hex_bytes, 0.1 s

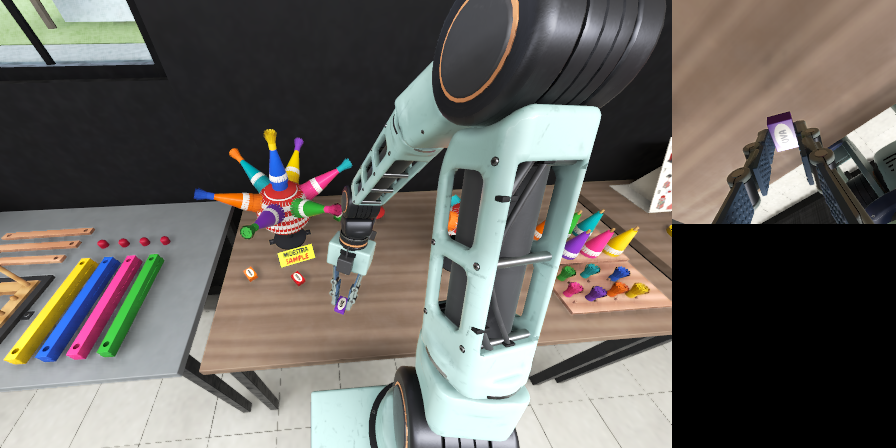R 17 596 314, -11 96 -25, 92 1 -38, 26. Base. Camera 661, 0 71 70, 100 0 0

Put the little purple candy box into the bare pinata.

87B8B67327FB822802D42800800800
